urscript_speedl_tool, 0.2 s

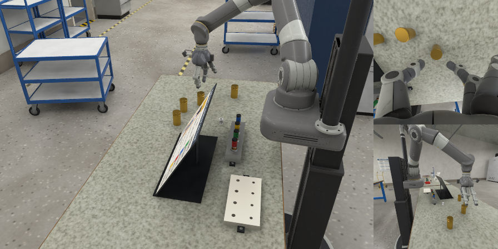R 63 713 1547, 0 100 0, 42 0 91, 53, tips 0 -39 175, 30 125 157, 0 37 178, -30 125 157. Base. Camera 854, -1 54 84, 100 2 0

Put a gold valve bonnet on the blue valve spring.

speedl(in_tool([0.008, 0.013, 0.049, -0.03, -0.03, -0.52]), a=5)
rq_move(167)
set_thumb([0.000, 0.000, 0.000])
set_index([0.000, 0.000, 0.000])
set_middle([0.000, 0.000, 0.000])
set_ring([0.000, 0.000, 0.000])
set_base([0.000, 0.000, 0.00])
